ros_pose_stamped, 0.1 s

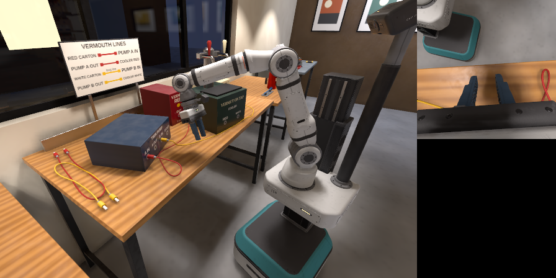R 407 -295 108, -7 37 -92, 95 30 5, 30. Base. Camera 863 286 507, -57 -66 -49, -76 65 0
pose: {position: {x: 0.4070, y: -0.2952, z: 0.1078}, orientation: {x: -0.578, y: -0.792, z: -0.133, w: 0.143}}
gripper: {position: 0.0303}
base: {forward: 0.0000, left: 0.0000, turn_left: 0.000}

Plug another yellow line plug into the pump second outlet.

pose: {position: {x: 0.4080, y: -0.2953, z: 0.1073}, orientation: {x: -0.579, y: -0.792, z: -0.132, w: 0.143}}
base: {forward: 0.0126, left: 0.0000, turn_left: 0.000}
